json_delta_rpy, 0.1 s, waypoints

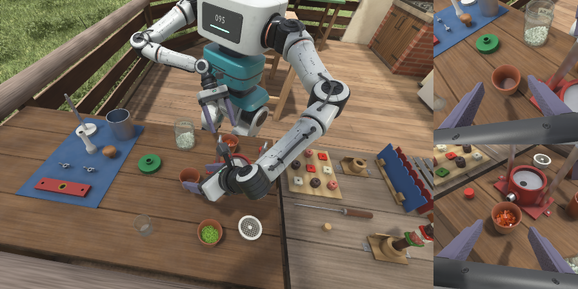R 274 175 94, 18 68 -71, 97 -26 0, 91. L 529 297 115, 0 -71 -71, -100 0 0, 87. Base. Camera 764 568 670, -51 -44 -74, -70 71 6

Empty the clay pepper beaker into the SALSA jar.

{"right": {"position": {"x": 0.9, "y": -1.0, "z": 0.4}, "rotation": {"roll": -0.1, "pitch": -0.3, "yaw": 0.2}}, "left": {"position": {"x": 0.0, "y": 0.1, "z": -0.1}, "rotation": {"roll": -0.1, "pitch": -0.1, "yaw": -0.2}}}
